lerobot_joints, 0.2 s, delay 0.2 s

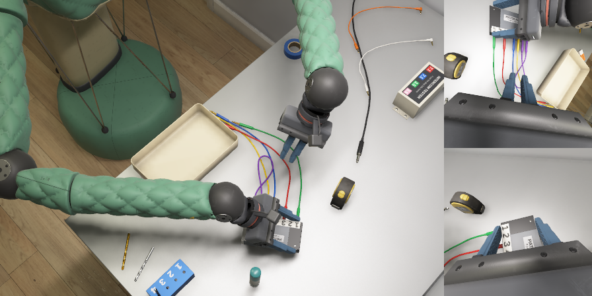R joints 69 45 -70 82 67 -43 -170, 1041 -282 48, 68 36 -64, 46 -89 0, 70. L joints 81 9 -68 65 91 -85 164, 935 -161 150, -7 -43 -90, -92 -31 22, 13. Torso joints 559. Camera 1190 -681 1289, -30 34 -89, 78 63 -3
{"right_j1.pos": 69.3, "right_j2.pos": 45.2, "right_j3.pos": -69.9, "right_j4.pos": 82.2, "right_j5.pos": 67.2, "right_j6.pos": -42.7, "right_j7.pos": -170.2, "right_grip.pos": 63, "left_j1.pos": 81.0, "left_j2.pos": 9.0, "left_j3.pos": -68.4, "left_j4.pos": 64.5, "left_j5.pos": 91.3, "left_j6.pos": -85.3, "left_j7.pos": 164.4, "left_grip.pos": 11, "t1.pos": 559.4}

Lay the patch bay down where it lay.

{"right_j1.pos": 68.1, "right_j2.pos": 45.0, "right_j3.pos": -70.1, "right_j4.pos": 81.6, "right_j5.pos": 67.0, "right_j6.pos": -41.3, "right_j7.pos": -170.9, "right_grip.pos": 83, "left_j1.pos": 77.9, "left_j2.pos": 7.5, "left_j3.pos": -62.2, "left_j4.pos": 58.3, "left_j5.pos": 97.8, "left_j6.pos": -83.5, "left_j7.pos": 162.1, "left_grip.pos": 11, "t1.pos": 559.5}
